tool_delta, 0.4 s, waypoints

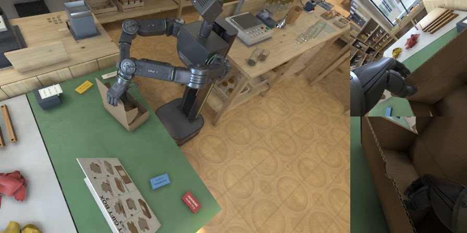R -176 1020 695, 4 99 11, -20 12 -97, 12, tips 13 27 105, 18 52 106, 3 53 106, -10 52 102, -23 54 92. L -177 752 541, 0 100 1, 67 -1 74, 25, tips 13 -20 105, 17 -58 105, 3 -58 105, -11 -58 103, -23 -61 92. Base. Camera 1036, 14 84 53, 99 -16 0

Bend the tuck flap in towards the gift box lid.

R499498517503500500511t500500500i501516502m500506502r500500500l500500500 L499497502500500500496t500496500i500504500m500503500r500505500l500504500 B500500500
